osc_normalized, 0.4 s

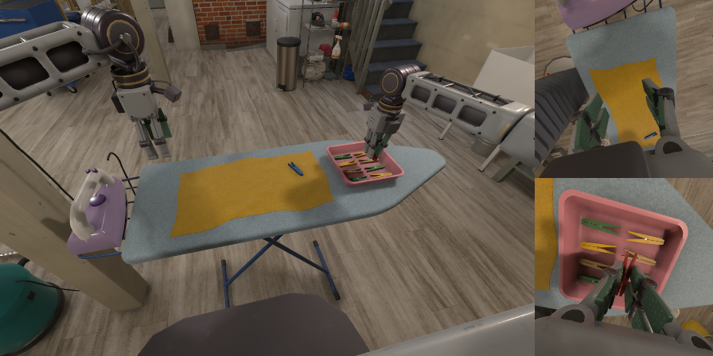R 624 -497 964, -2 0 -100, -5 -100 0, 15. L 608 137 1109, 1 0 -100, 100 5 1, 69. Camera 107 -20 1445, 69 -15 -71, -22 -98 0

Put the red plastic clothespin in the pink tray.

[0.013, -0.087, -0.002, -0.003, -0.002, 0.051, 0.84, 0.000, 0.000, 0.000, 0.000, 0.000, 0.000, -0.23]
